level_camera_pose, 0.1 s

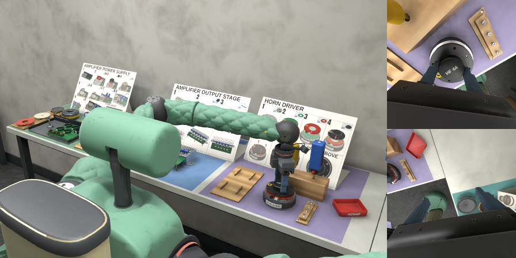R 595 493 901, 0 100 0, 82 0 -57, 110. L 325 752 1201, -1 100 -3, 10 -3 -99, 57. Camera 828, 0 40 92, 100 0 0
R649623475500600500582500443110 L581688550499600497510497401057

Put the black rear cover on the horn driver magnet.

L581689550499600497510497401047
